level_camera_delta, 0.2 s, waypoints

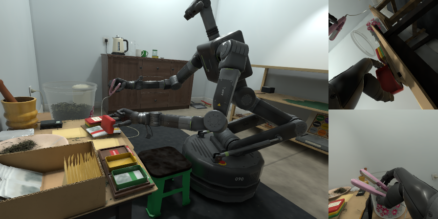R -327 218 1183, -36 42 -83, -79 -61 3, 36, tips 14 20 124, 23 72 125, 6 70 125, -10 41 61, -22 40 55. L -237 319 808, -75 3 -66, 66 1 -75, 88, tips 15 2 125, 24 -102 126, 6 -101 126, -9 -41 57, -22 -40 51. Base. Camera 379, 2 28 96, 100 -8 0

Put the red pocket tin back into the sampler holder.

R500500500500500500485t501505500i501498500m500498500r500500500l500500500 L501500502495500507485t501479501i499511502m500511500r499499499l500500500 B500500500
